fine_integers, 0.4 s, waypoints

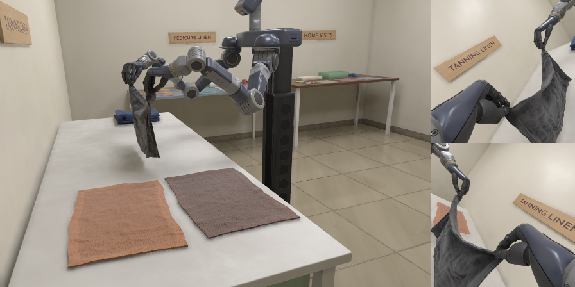R 668 -57 1133, 37 44 -82, 53 63 57, 0, tips 18 42 126, 22 55 127, 9 57 128, -13 47 121, -28 49 109. L 633 319 1128, 37 -32 -87, -67 55 -49, 0, tips 16 -45 123, 23 -56 127, 5 -41 121, -12 -47 122, -28 -49 110. Base. Camera 848 1635 1301, -32 -90 -28, -94 34 -3
66750,-5717,113272,9647,26387,8314,0,1766,4241,12569,2238,5493,12676,929,5702,12790,-1274,4677,12143,-2765,4914,10900,63319,31911,112762,-12086,25809,-6877,0,1557,-4516,12346,2303,-5606,12729,463,-4085,12147,-1234,-4743,12183,-2781,-4889,10951,0,0,0

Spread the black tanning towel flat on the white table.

66846,-5896,113206,9654,26393,8349,0,2187,8959,9721,1838,2748,11301,469,3891,11809,-1274,4670,12143,-2710,4911,10868,63417,31743,112756,-12084,25815,-6835,0,2155,-8307,9946,1762,-2398,11126,503,-3746,11875,-1233,-4761,12181,-2769,-4972,10947,-610,2384,35
